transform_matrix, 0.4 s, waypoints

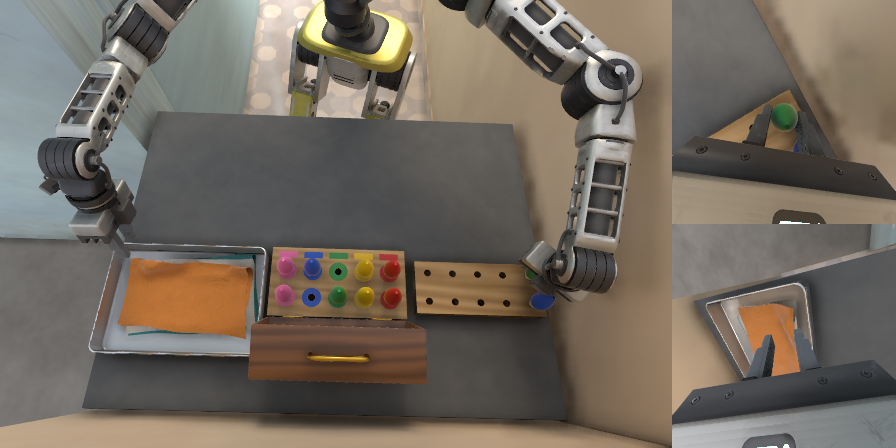R 660 -216 889, 31 10 -95, -89 -31 -32, 28. L 408 564 848, -29 12 -95, 40 92 0, 33. Base. Camera 730 227 1561, -35 -11 -93, -35 94 2
right matrix: 0.330 -0.892 0.308 0.660 -0.944 -0.314 0.102 -0.216 0.005 -0.324 -0.946 0.889; gripper: 0.028
left matrix: -0.873 0.396 -0.285 0.408 0.377 0.918 0.122 0.564 0.310 -0.001 -0.951 0.848; gripper: 0.033
base: 0.000 0.000 0.000

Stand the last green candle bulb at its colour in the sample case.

right matrix: 0.330 -0.892 0.308 0.660 -0.944 -0.314 0.102 -0.216 0.006 -0.324 -0.946 0.889
left matrix: -0.873 0.396 -0.285 0.409 0.377 0.918 0.122 0.564 0.310 -0.001 -0.951 0.882; gripper: 0.032
